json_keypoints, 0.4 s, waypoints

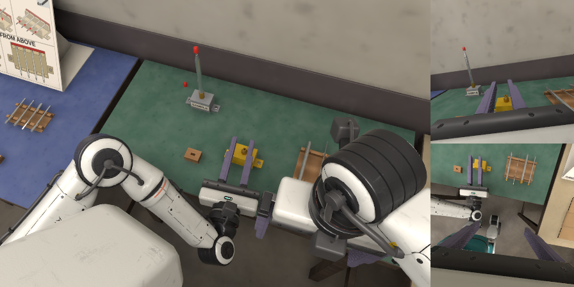R 313 -202 284, 0 0 -100, 0 -100 0, 128. L 554 -41 89, 100 6 -1, 6 -100 -1, 32. Camera 174 -123 797, 45 18 -87, 31 -95 -4
{"right": {"points": [312.9, -202.1, 404.2, 313.0, -127.8, 284.4, 312.9, -275.8, 284.1]}, "left": {"points": [433.8, -48.0, 90.4, 555.1, -67.1, 89.2, 552.1, -15.3, 89.6]}}

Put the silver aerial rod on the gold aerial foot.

{"right": {"points": [312.8, -201.9, 404.3, 313.0, -127.7, 284.4, 313.0, -275.7, 284.2]}, "left": {"points": [452.6, 31.0, 188.8, 559.2, 7.2, 132.8, 558.4, 59.1, 133.2]}}
